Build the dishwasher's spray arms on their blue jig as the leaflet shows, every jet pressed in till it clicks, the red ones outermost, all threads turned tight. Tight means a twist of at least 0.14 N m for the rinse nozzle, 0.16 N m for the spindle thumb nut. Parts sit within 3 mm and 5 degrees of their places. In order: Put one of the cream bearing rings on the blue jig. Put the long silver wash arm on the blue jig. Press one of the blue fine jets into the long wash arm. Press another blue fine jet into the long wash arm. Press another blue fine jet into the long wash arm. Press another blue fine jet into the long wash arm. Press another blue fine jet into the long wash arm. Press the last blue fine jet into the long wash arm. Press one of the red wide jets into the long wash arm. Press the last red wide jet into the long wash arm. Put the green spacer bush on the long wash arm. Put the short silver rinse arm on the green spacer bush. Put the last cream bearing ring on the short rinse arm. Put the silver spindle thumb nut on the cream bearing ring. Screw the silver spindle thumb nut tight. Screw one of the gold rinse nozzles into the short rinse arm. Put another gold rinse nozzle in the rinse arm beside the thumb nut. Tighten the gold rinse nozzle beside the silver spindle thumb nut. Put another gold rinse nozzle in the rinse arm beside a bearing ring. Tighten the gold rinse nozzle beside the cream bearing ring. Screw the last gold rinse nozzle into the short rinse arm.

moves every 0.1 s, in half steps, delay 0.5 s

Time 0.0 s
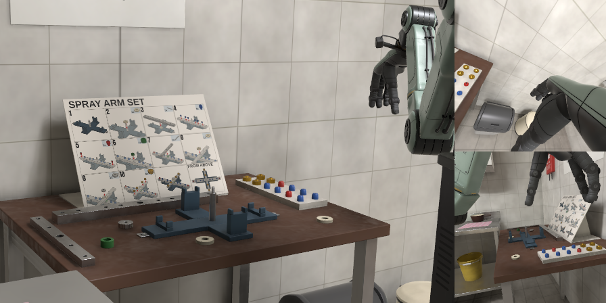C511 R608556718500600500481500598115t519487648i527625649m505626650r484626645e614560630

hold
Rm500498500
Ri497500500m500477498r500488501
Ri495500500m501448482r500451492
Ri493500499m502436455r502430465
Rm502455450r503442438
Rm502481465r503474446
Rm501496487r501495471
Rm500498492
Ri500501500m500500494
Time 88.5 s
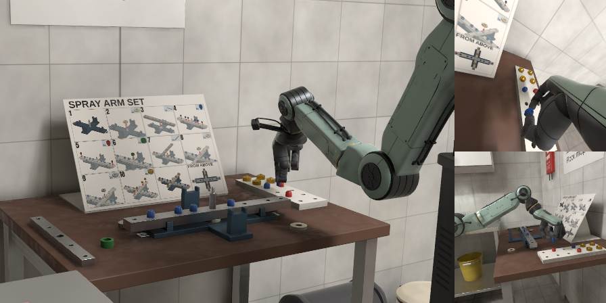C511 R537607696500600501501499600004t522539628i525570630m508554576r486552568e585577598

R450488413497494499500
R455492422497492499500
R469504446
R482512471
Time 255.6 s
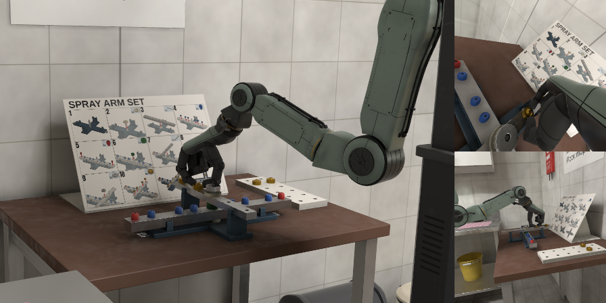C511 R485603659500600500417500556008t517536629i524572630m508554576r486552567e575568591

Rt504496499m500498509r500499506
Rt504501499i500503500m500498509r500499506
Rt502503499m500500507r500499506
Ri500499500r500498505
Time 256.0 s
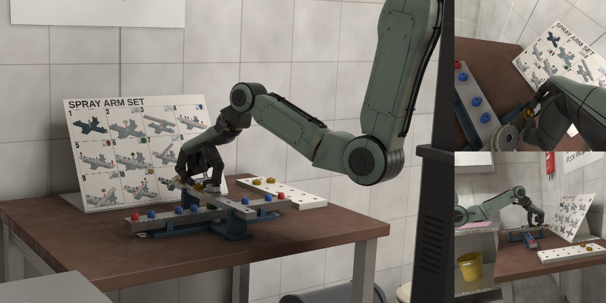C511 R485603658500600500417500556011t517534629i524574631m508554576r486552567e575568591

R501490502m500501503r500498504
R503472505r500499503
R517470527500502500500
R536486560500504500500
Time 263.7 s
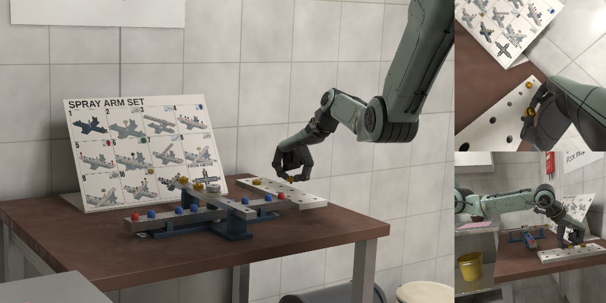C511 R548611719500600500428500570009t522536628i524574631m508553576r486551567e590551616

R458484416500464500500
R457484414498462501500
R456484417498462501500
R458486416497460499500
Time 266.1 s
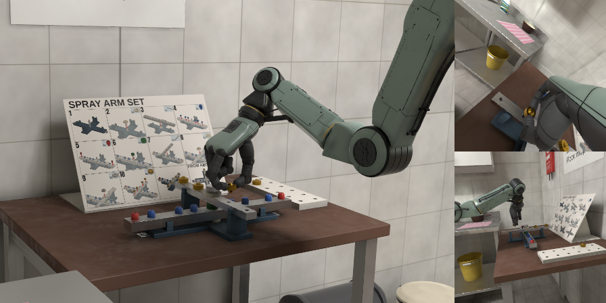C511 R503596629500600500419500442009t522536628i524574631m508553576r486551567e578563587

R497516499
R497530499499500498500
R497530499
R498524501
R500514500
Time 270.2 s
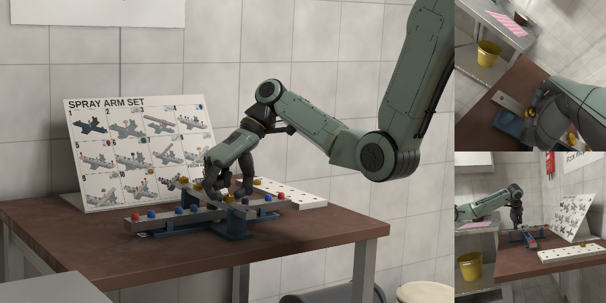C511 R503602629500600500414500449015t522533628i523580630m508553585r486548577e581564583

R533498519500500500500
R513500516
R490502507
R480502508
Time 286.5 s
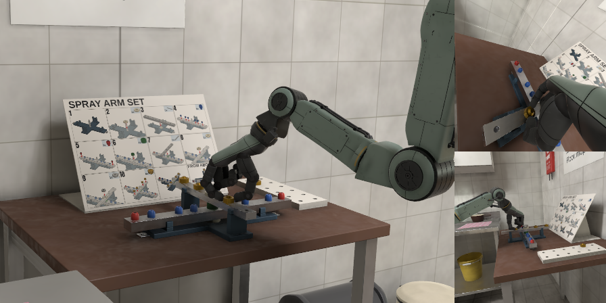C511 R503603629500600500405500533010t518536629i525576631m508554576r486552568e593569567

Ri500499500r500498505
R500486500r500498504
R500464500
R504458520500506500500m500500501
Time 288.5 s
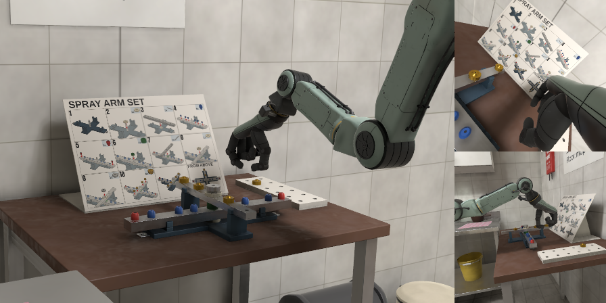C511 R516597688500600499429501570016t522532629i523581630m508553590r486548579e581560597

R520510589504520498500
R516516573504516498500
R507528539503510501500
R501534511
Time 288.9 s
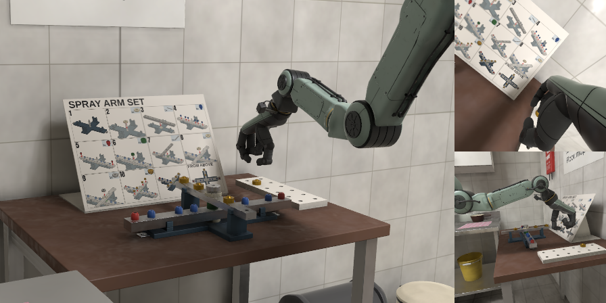C511 R522598711500600499442501582016t522532629i523581630m508553590r486548579e577552612

R499522498
R497506499
R497502499502500499500
hold
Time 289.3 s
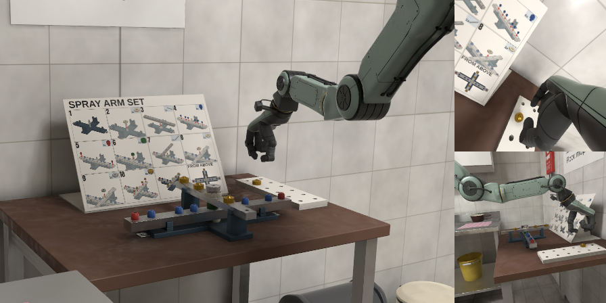C511 R526601731500600499455501589016t522532629i523581630m508553590r486548579e575539627

hold
hold
hold
R499500498
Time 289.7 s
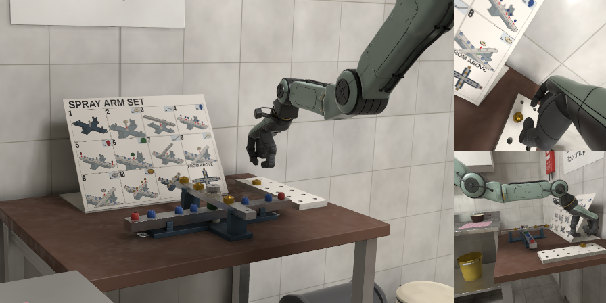C511 R526605733500600500457500590016t522532629i523581630m508553590r486548579e574538628

hold
R499500498
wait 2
R497516499
R495534498
R493542499
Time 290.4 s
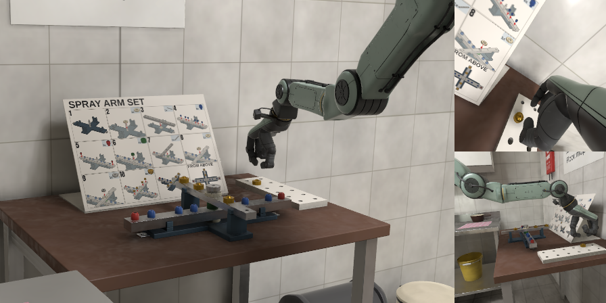C511 R526605733500600500457500590016t522532629i523581630m508553590r486548579e574538628

R494542501
R498538501
R500528500
R502514499
hold
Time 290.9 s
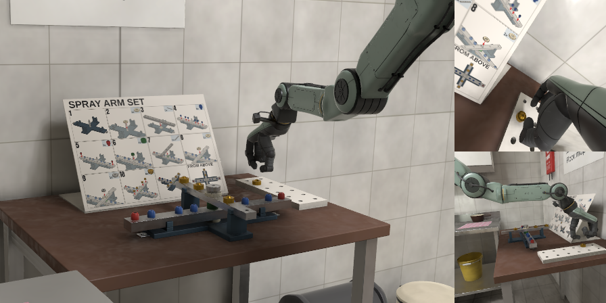C511 R525609732500600500457500590016t522532629i523581630m508553590r486548579e574538628

hold
hold
Rt500502500i500499500
Rt500505500i500495500
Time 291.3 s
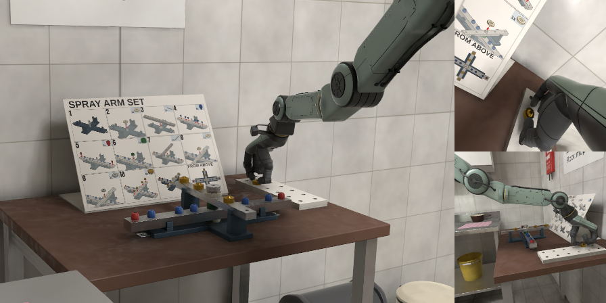C511 R525617732500600500457500590016t522532629i523581630m508553590r486548579e572534631

hold
Ri500495500
Rt500497500i500500501
Rt501501499i501497499m500500499r500500499
Rt501506497i501493496m500499496r500500496
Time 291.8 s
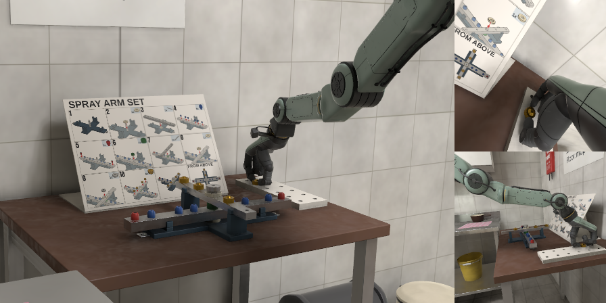C511 R525618732500600500457500590016t522532629i523581630m508553590r486548579e572534631

Rt501509496i501491495
Rm500500496r500500496
Rt501509497i502491497m500500496r500500497
Rm500500496r500500497
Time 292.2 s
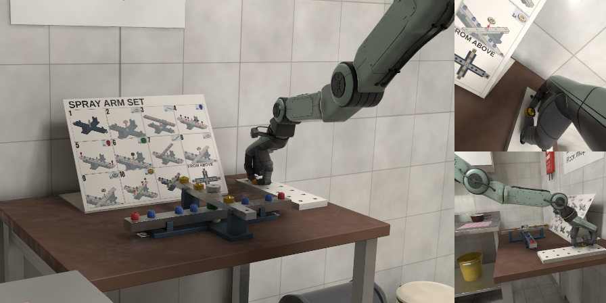C511 R525618732500600500457500590011t522535629i523577631m508553590r486548579e572534631

Rm500500496r500501497
Rm500500496r500501497
R500498500
R500488500m500500497r500501497
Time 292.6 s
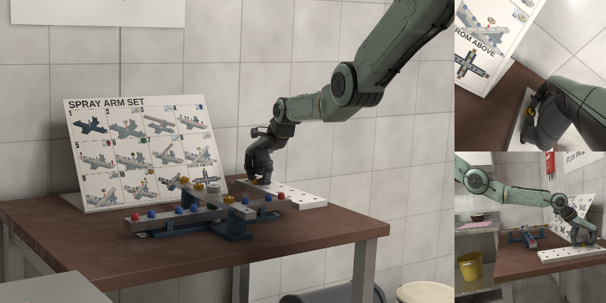C511 R525618732500600500457500590008t522536627i524575629m508552585r486548575e572534631

R499476498
R499466489500496500500i501490496m500501498r500501498
R497464477500490500500
R496474454500482500500m500502499r500502499
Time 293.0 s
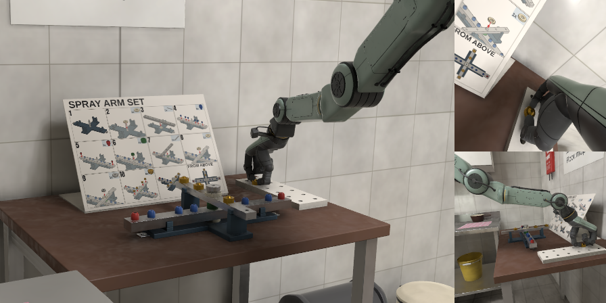C511 R525618732500600500457500590008t522537628i524575630m508552580r486549571e572534631

R493484436500474500500
R492490421498468501500
R490490413498464501500
R491490405498462501500
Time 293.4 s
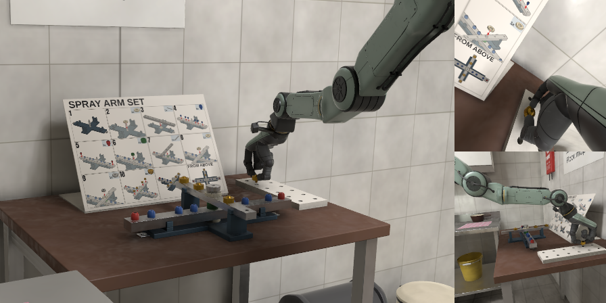C511 R525613731500600500456500590008t522537628i524575630m508552577r486550568e573538628

R490488404497460499500
R490488404497460499500
R489488406497462499500
R489488406497462499500
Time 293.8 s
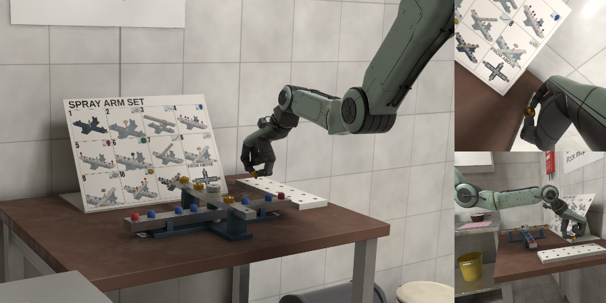C511 R523608718500600501440499580009t522536628i524574630m508554576r486552567e577548617

R489488406497460499500
R490488404496460502500
R490488404496462502500
R489488406497462499500
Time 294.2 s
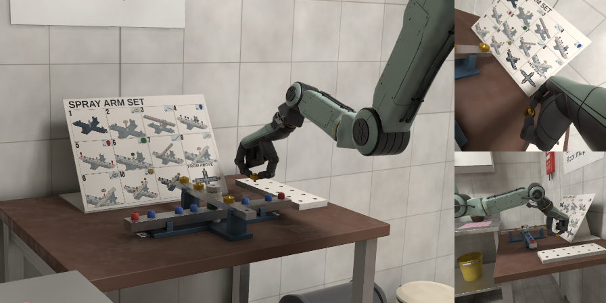C511 R521606698500600501420499560009t522536628i524574631m508554576r486552567e582557604

R489488406497460499500
R490490404497460499500
R490490404497462499500
R488488405497462499500
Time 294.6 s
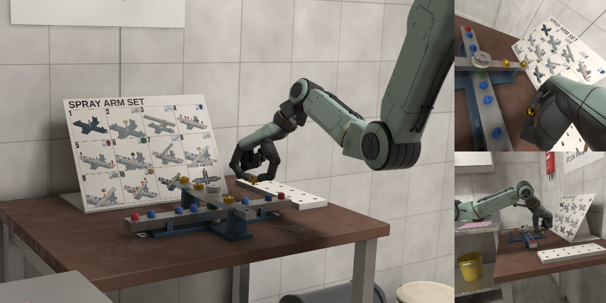C511 R519603677500600501406499534009t522536628i524574631m508554576r486552567e585562594

R489488406497460499500
R488488405497460499500
R491488405497462499500
R489488406496462500500
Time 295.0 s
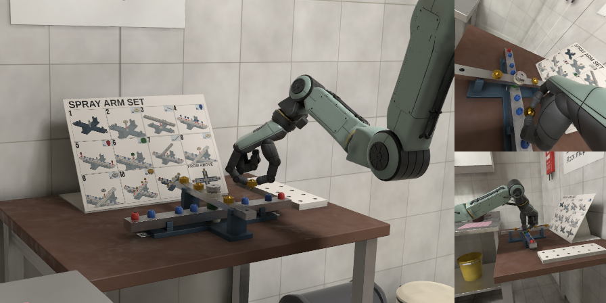C511 R517600656500600502400500506009t522536628i524574631m508554576r486552567e587565585

R491488410497464499500
R491496428497470499500
R495510455497480499500
R496514480
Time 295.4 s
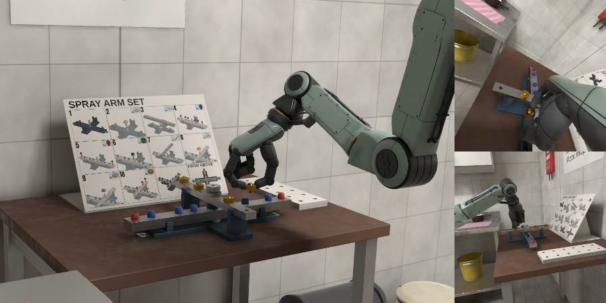C511 R515597635500600502403500477009t522536628i524574631m508554576r486552567e588567578

R498508492498498501500
hold
R500498500498500501500
hold
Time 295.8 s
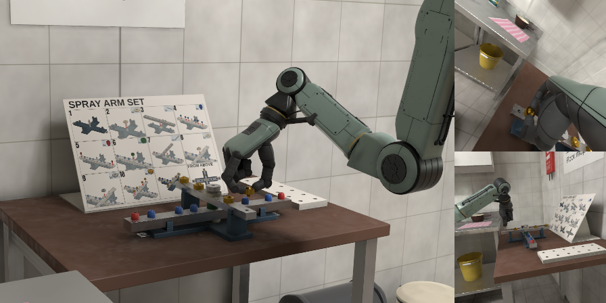C511 R513595616500600501412501453009t522536628i524574631m508554576r486552567e589568573

hold
hold
R498514501
R498528501
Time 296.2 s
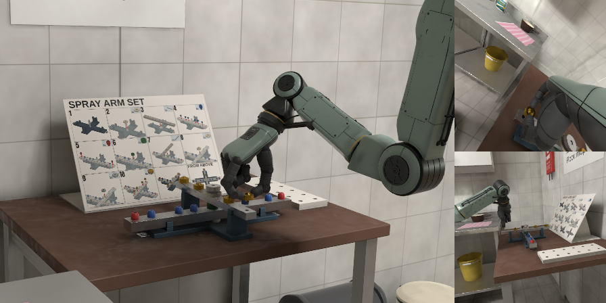C511 R513597613500600501414500449009t522536628i524574631m508554576r486552567e590568572

R498530501
R500524500
hold
R500504500
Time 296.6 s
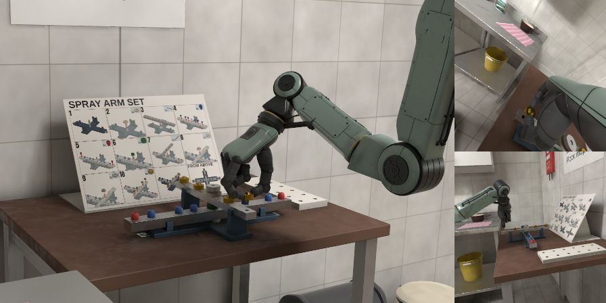C511 R512597614500600500414500449009t522536628i524574631m508554576r486552567e589568572

hold
hold
R500504500500504500500t501514494i502487493r500499501
R500504500500512500500t501517492i503484491
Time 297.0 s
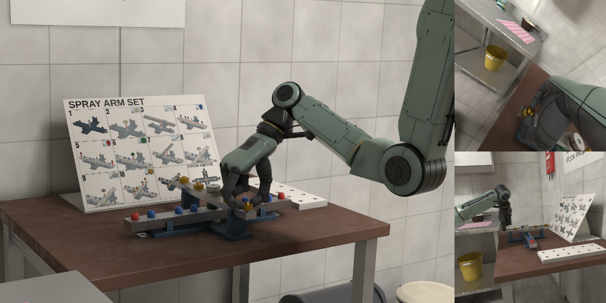C511 R512603614500600500414500449009t522536628i524574630m508554576r486552567e590568571

R500504500500526500500t502519492i504482491
R500504500502538499500r500500499
R502504499502550499500
R504504498499560498500
R504504498500564500500
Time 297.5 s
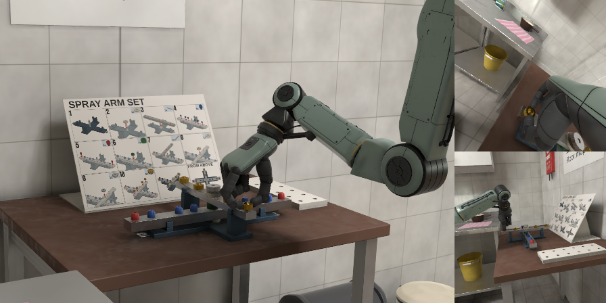C511 R512603614500600500413499451009t522536628i524574630m508554576r486552568e591568571

R503504496500562500500
R501504497500548500500
R501504497500530500500t507519491
R499504498502514499500
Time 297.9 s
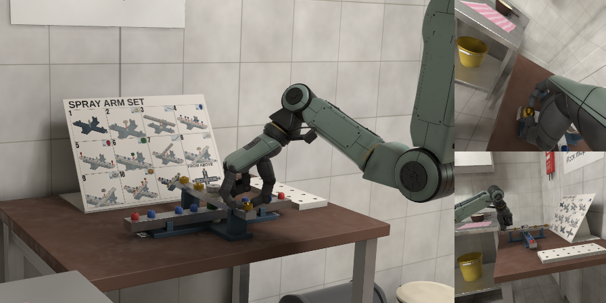C511 R513603614500600500402500481008t520537628i529574631m508554576r486551567e596569565

R499504498
R499504498500502500500
Rt508519491i498482490
R498504496500500500500
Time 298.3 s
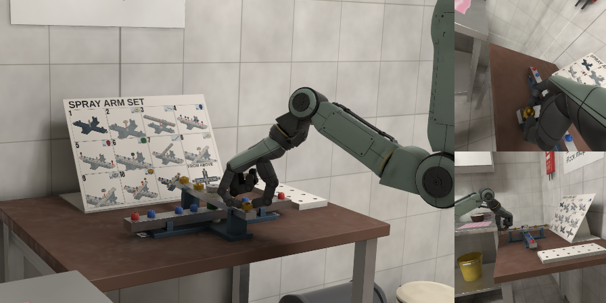C511 R513602614500600500402500521008t518537628i530573631m508554576r486551567e603569557

Rt506515494i498485492
Rt501505498i500495498
R498504496500498500500t498500500i502500500
R498502496500490500500t498499500
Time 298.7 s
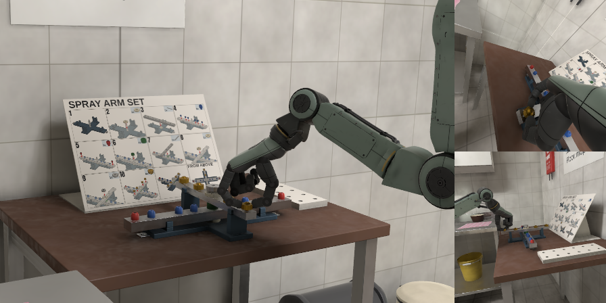C511 R513602614500600500403500525008t519537628i530573631m508554576r486551567e604569556

R498500496500482500500i501501500
R497498499500478500500t500498500
R498498496499478498500t500496501i500503500m500500501r500500501
R498498488t500495501i500504500
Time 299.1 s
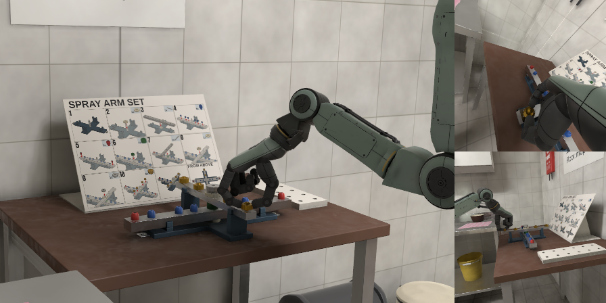C511 R513602614500600500403500524009t521536628i528574631m508554576r486551567e605569556

R502500478500496500500t500497500
R521500480t502500499i498502499m500499505r500498505
R536500490t503502499i496501499m500498508r500499506
R520498503i496501500m500498509r500499506
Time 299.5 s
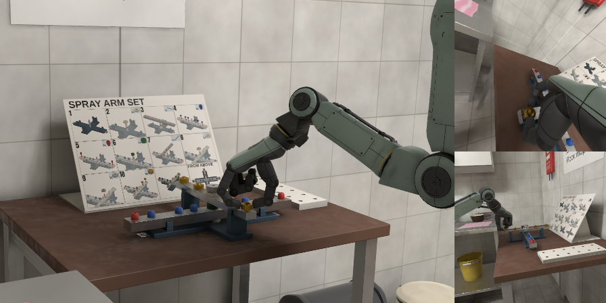C511 R513602614499600500401499511012t519534629i529575631m508554576r486551567e603569557

R497500511t501501500m500500507r500499506
R487500518
R491502525i498501500r500499503
R501502529
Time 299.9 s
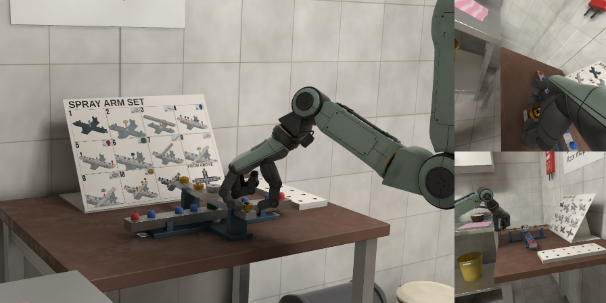C511 R516602610500600500400500507016t520531629i528579631m508553580r486550571e605569556

R510500524i498498499
R516500518i498497499
R513502511i499494499
R472502508i500493498
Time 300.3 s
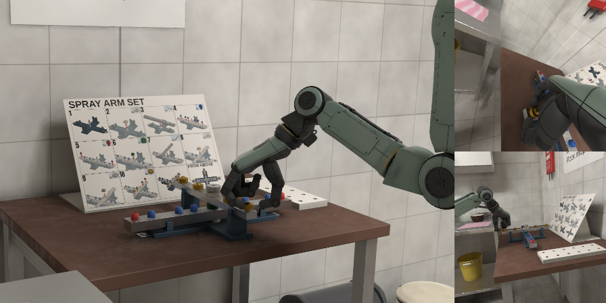C511 R516602611500600500400500507016t522532628i526581631m508553588r487549578e604569555

R435500505i501493498
R453498500
R491500491i500501500r500500501
R506502481t504504499i500502501
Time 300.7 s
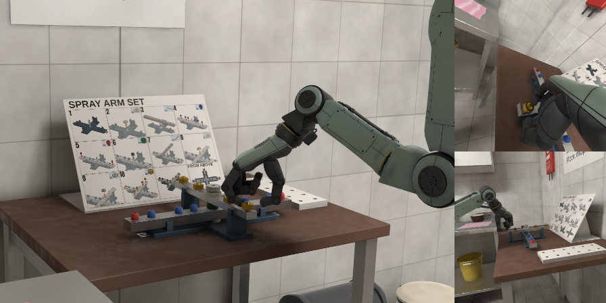C511 R517602616500600500400500507018t522532629i522585632m508553588r487548578e602569557

R507500474t505504499
R499500469t508503499
R489502470t510504498
R479504477t509505497
